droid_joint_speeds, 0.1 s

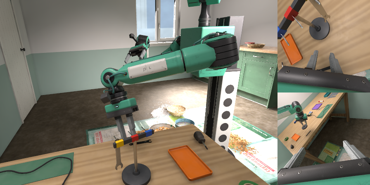R joints 48 23 -36 129 -124 80 31, 511 5 271, 42 75 -50, 75 -60 -27, 110. L joints 94 59 -108 77 78 -94 -106, 602 573 88, -19 38 -90, 79 -49 -37, 33. Torso joints 585. Camera 629 1113 430, -12 -94 -33, -99 14 -3

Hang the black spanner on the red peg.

[0.00, 0.00, 0.00, -0.01, 0.00, 0.00, 0.00, 0.00, -0.03, 0.16, 0.10, 0.19, 0.19, 0.14, -0.64, 0.70, 0.000]
